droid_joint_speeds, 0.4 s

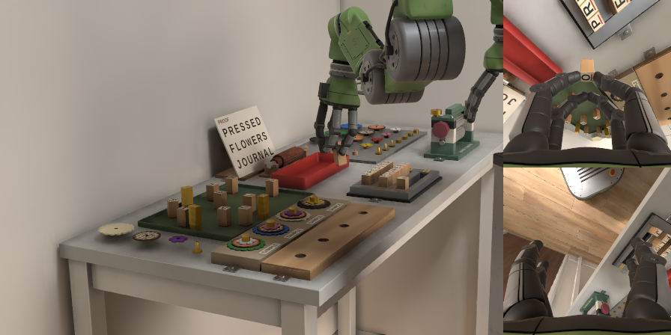R joints -10 -60 94 85 105 164 45, 341 -154 176, 0 0 -100, 34 94 0, 126, tips 18 -74 147, 18 74 147, -18 74 147, -18 -74 147. L joints -10 -17 74 52 45 -143 67, 483 174 109, -1 18 -98, -100 -8 0, 15, tips 18 15 146, 18 -16 146, -18 -4 146, -18 7 146. Torso joints 733. Base. Camera -1139 847 497, 93 -28 -24, -30 -95 -3

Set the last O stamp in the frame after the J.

[0.00, 0.00, 0.00, 0.00, 0.00, 0.00, 0.00, 0.00, 0.000, 0.000, 0.000, 0.000, 0.000, 0.000, 0.000, 0.000, 0.000, 0.000, 0.000, 0.000, -0.58, 0.12, 0.40, -0.84, 0.11, -0.04, 1.69, 0.99, 0.000, 0.000, 0.000, 0.000, 0.000, 0.000, 0.000, 0.000, 0.000, 0.000, 0.000, 0.000, 0.000, 0.000, 0.000, 0.000]
